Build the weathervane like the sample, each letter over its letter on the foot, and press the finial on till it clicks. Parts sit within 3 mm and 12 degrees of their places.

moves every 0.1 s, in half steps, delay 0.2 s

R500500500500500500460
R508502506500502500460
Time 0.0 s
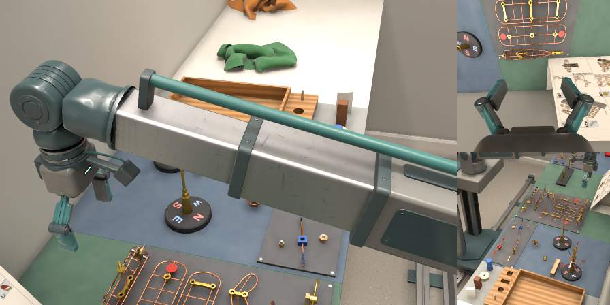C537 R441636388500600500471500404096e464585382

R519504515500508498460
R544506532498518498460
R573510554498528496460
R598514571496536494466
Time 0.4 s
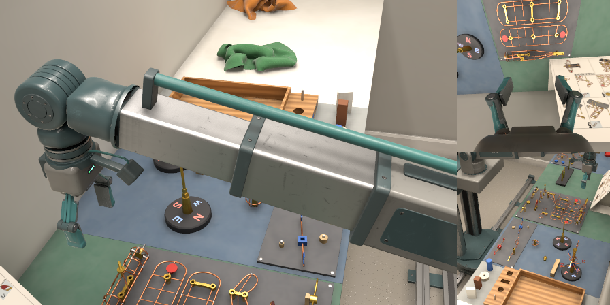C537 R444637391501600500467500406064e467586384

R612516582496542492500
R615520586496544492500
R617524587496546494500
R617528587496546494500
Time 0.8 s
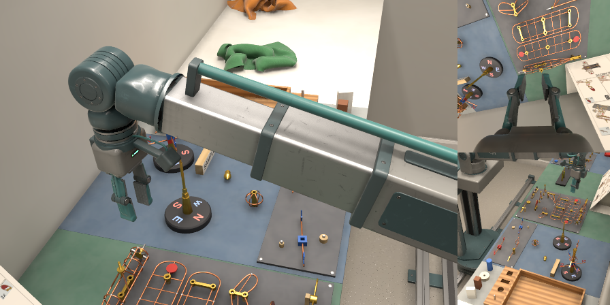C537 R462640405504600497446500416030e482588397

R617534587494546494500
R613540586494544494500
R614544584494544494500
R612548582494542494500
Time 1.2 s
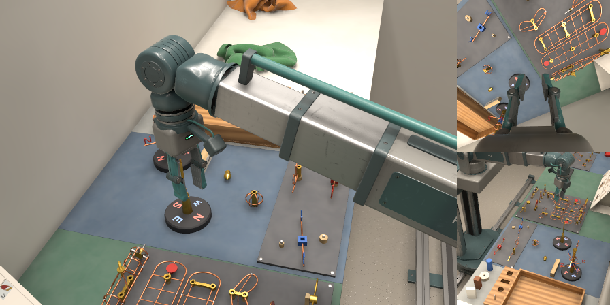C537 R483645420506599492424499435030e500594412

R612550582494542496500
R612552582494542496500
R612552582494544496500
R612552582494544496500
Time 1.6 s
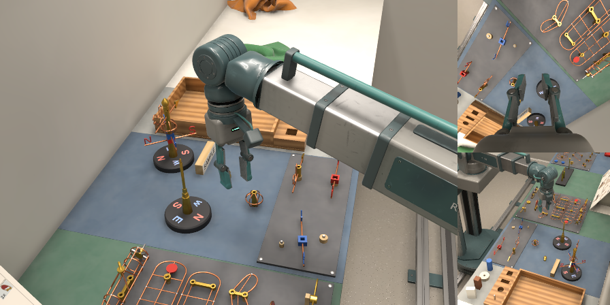C537 R502654435506599486410499457030e518602427

R610552584494542498500
R610552584494542498500
R610552582494542498500
R610552582494544498500
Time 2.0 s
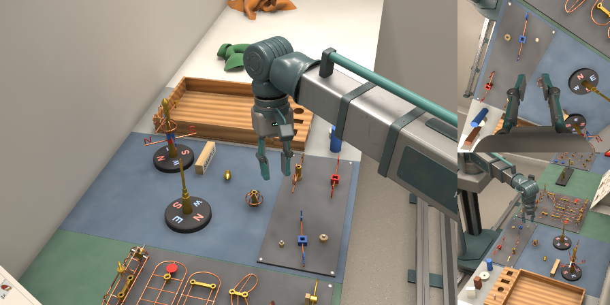C537 R522664450503598481402499482030e535610442

R612550582494542498500
R608550582494542500500
R602548578494540500500
R585540565494534500500
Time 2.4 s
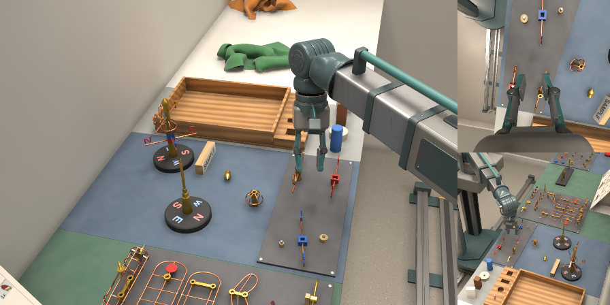C537 R541673465498597476400500508030e554618457

R564528546496524500500
R537516526498514500500
hold
R504502504
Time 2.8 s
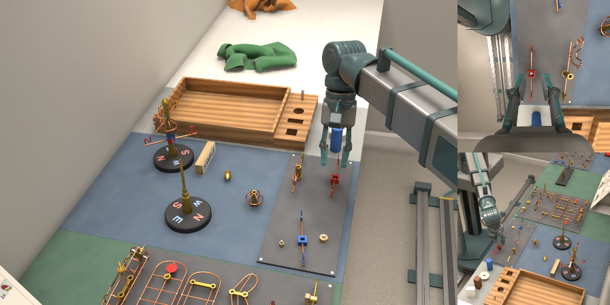C537 R554678475493596474403500525030e566623466

hold
hold
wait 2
R498514492
R497528486
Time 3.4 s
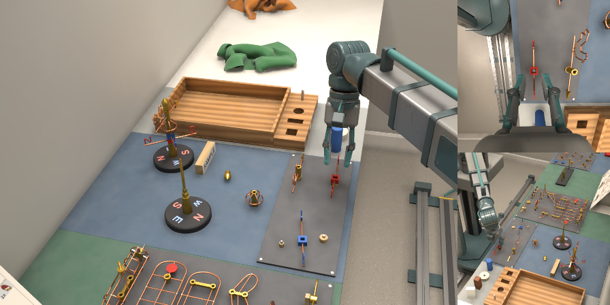C537 R554679475493596474403500526030e567623467

R497538486
R496538492
R498532498
R500526500
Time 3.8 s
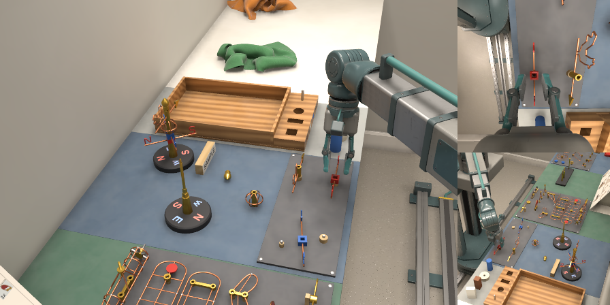C537 R554684473493596474403500526030e566628465

R500516500
hold
R500502500
hold
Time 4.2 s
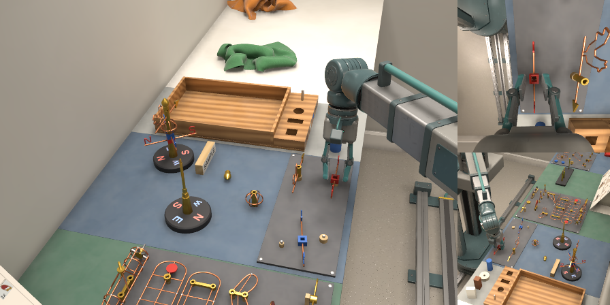C537 R554688473493596474403500526030e566631465

hold
R500500500500502500479
hold
hold
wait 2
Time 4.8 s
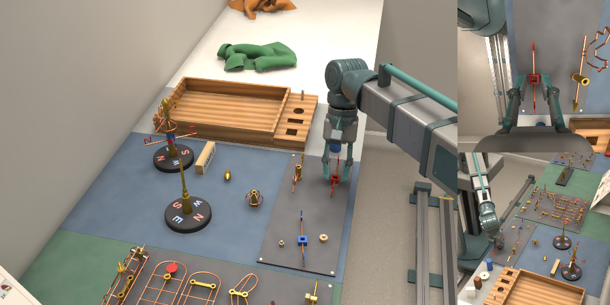C537 R554688473493596474404500527019e567631465

hold
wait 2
R500488500
R498474500500498500500
R490454497500496500500
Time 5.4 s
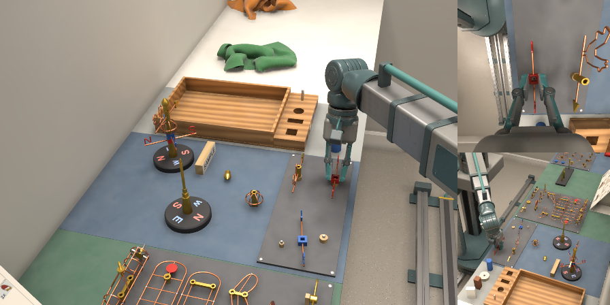C537 R554688473493596474404500527017e567631465

R474438495500490500500
R445426489500478500500
R415418485500466500500
R393418480500458500500
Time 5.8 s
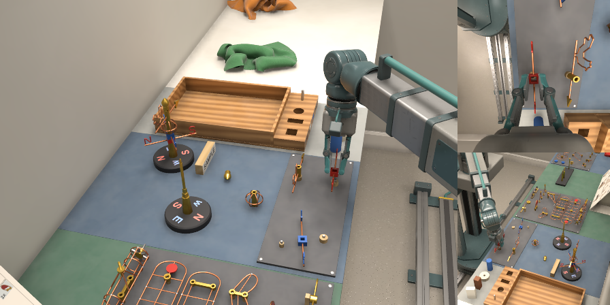C537 R552681473493596474403500524017e565625464

R383422478500454500500
R377430477500452500500
R371438477498450500500
R365450475498448502500
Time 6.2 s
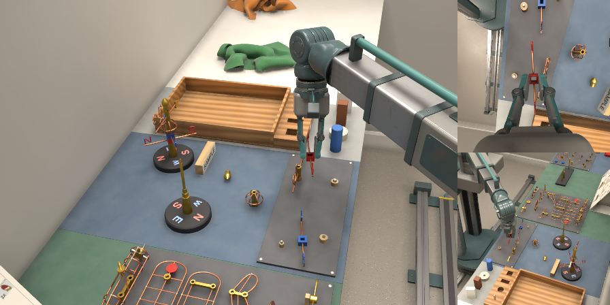C537 R532665469501596474400500497017e541610462

R363458474498448502500
R361466474500446502500
R361470474500446500500
R361470474500446500500
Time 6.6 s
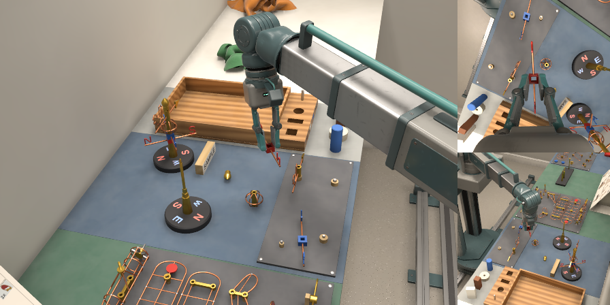C537 R512657465508596474405500470017e522605460

R361472474500446500500
R365472477498448500500
R377476477498452500500
R405480483500464500500
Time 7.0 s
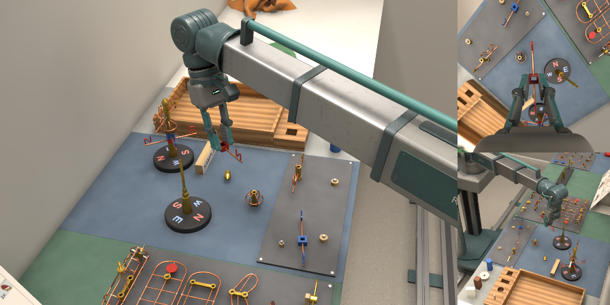C537 R484651459517596480422501437017e489599454

R437486489500476502500
R466492494500488502500
hold
hold
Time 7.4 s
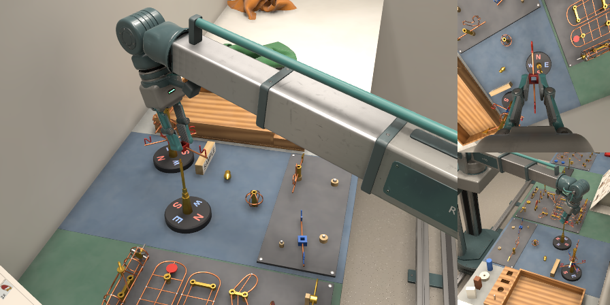C537 R468648456521596483437500422017e475596451

hold
hold
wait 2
R505504488500502498500
R509510476498504498500
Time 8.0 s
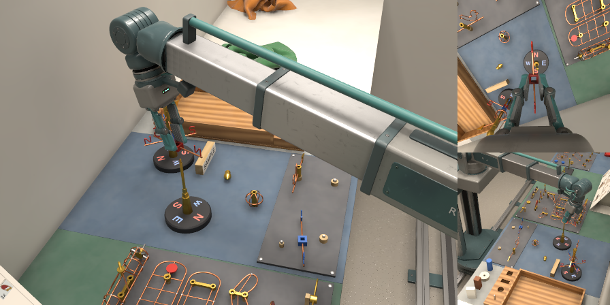C537 R467647456521596483438500421017e475596450

R511520475498504498500
R507530482498504498500
R502542494
R500550498
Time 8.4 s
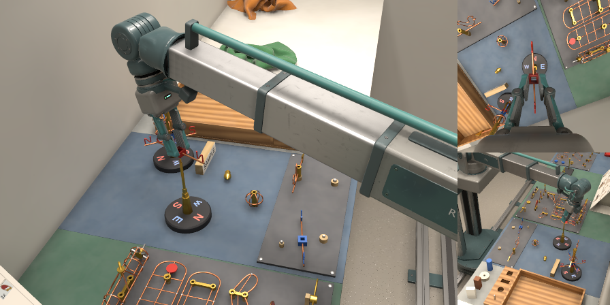C537 R469650453522596482437500422017e476598448

R500560500
R502570500
R502572500
R502568500
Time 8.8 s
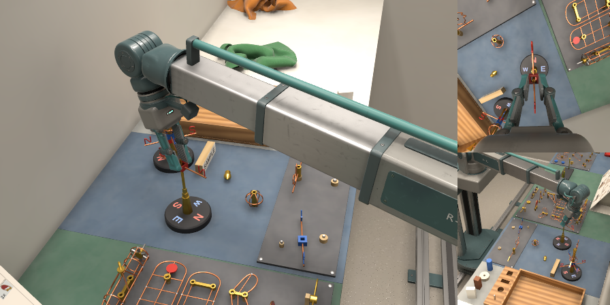C537 R469661452522596482436500423017e476608448

R500554500
R500540500
R500524500
hold
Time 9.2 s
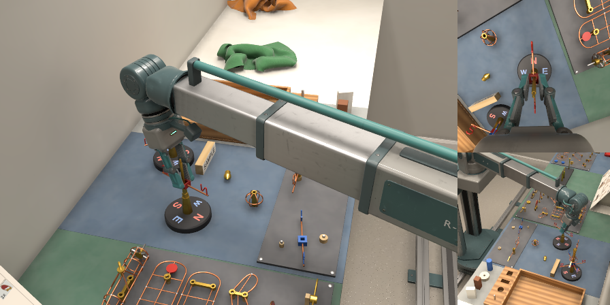C537 R469671452522596482436500423017e476617448

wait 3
R500502498
R500504498
R500508498
R502510500
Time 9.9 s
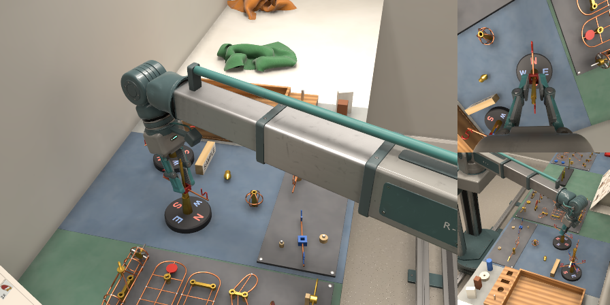C537 R469673452522596482436500423017e476619448

R502512500
R502512500
R500514498
R502514498
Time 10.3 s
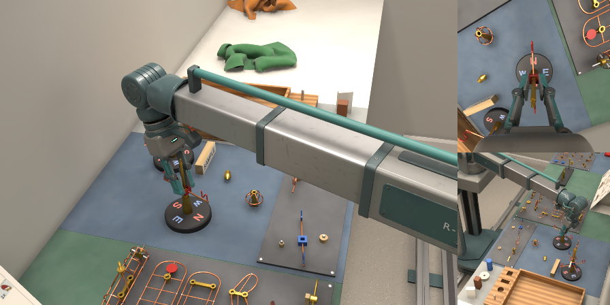C537 R469674452522596482436500423017e476620448

R502516498
hold
hold
hold
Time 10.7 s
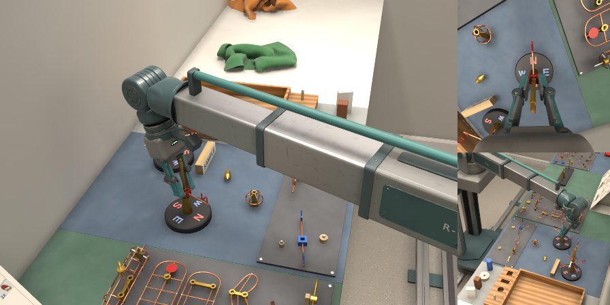C537 R468676452522596482436500423017e476621448

hold
R502500500500500500510
hold
hold
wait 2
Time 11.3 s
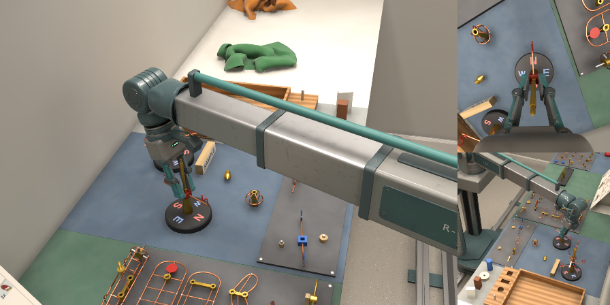C537 R469676452522596482436500423020e476622447

hold
hold
hold
R498484500
R500464500
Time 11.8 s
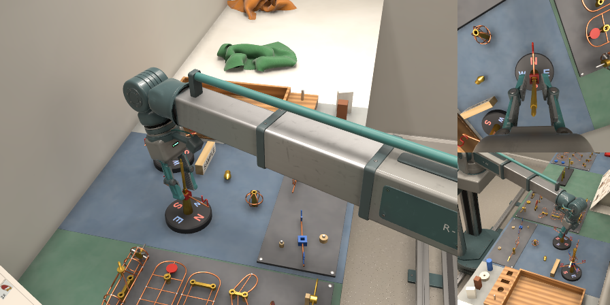C537 R469676452522596482436500423027e476622448

R500430500
R500400500
R502378498500502500500
R510378495500504500503
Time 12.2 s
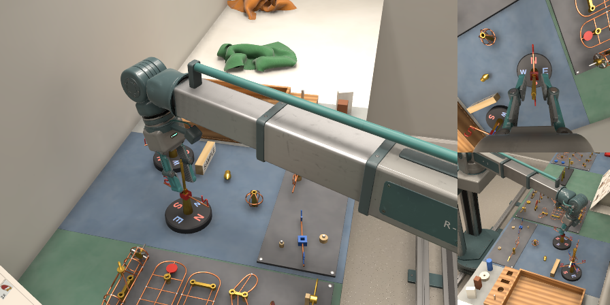C537 R469666452522596482436500423027e476612448

R531406486502512502500
R555444477506522504500
R584496465508536506500
R603534456510544509500
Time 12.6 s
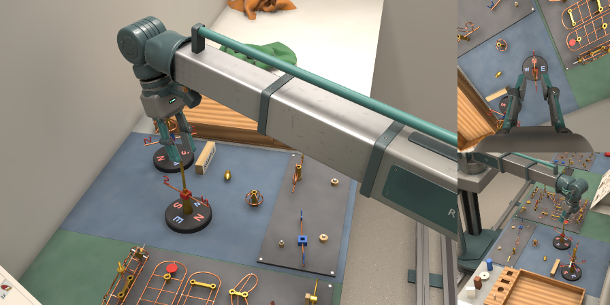C537 R473648450520596482431500427030e482597446

R615558448512548509500
R619564448514550509500
R619566448514550509500
R619568450516550507500
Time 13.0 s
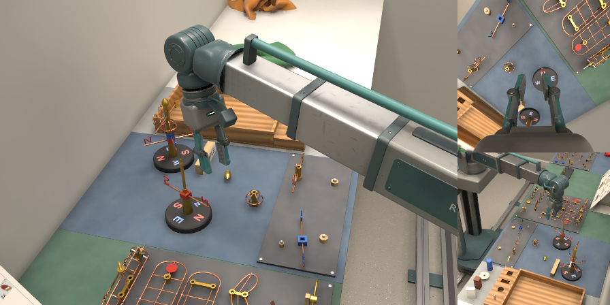C537 R492656442509598485414500449030e506603435

R619568450516548505500
R619566450516548503500
R615562452516548503500
R605558456514544501500
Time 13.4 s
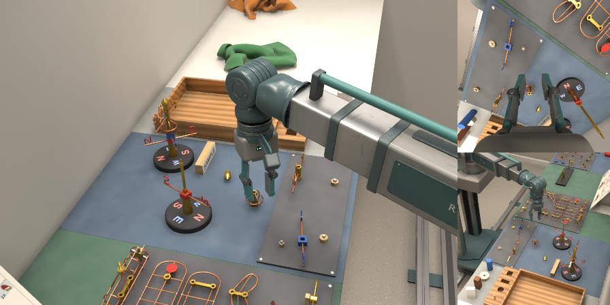C537 R514668434502600492403500478030e531613421

R580544466512534501500
R555530477508522500500
R529516488504512500500
hold
